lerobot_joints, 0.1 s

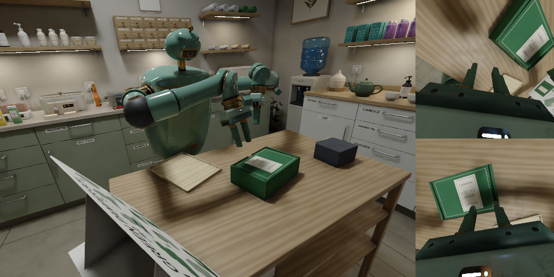R joints 107 28 -80 106 115 -115 -62, 552 -85 171, 33 4 -94, -5 -100 -6, 38. L joints 104 46 -75 122 128 -107 -47, 463 133 169, 12 -23 -97, 37 -89 26, 33. Torso joints 208. Camera 922 -598 444, -68 63 -38, 70 72 -5
{"right_j1.pos": 106.9, "right_j2.pos": 28.3, "right_j3.pos": -79.8, "right_j4.pos": 105.8, "right_j5.pos": 115.0, "right_j6.pos": -114.9, "right_j7.pos": -62.3, "right_grip.pos": 35, "left_j1.pos": 104.4, "left_j2.pos": 46.1, "left_j3.pos": -75.0, "left_j4.pos": 122.2, "left_j5.pos": 128.1, "left_j6.pos": -106.8, "left_j7.pos": -46.9, "left_grip.pos": 30, "t1.pos": 208.3}

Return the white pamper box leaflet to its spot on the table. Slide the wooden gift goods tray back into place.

{"right_j1.pos": 107.7, "right_j2.pos": 36.9, "right_j3.pos": -76.4, "right_j4.pos": 111.4, "right_j5.pos": 115.5, "right_j6.pos": -114.1, "right_j7.pos": -65.1, "right_grip.pos": 35, "left_j1.pos": 106.9, "left_j2.pos": 44.2, "left_j3.pos": -76.8, "left_j4.pos": 122.1, "left_j5.pos": 132.6, "left_j6.pos": -110.6, "left_j7.pos": -47.9, "left_grip.pos": 30, "t1.pos": 208.3}
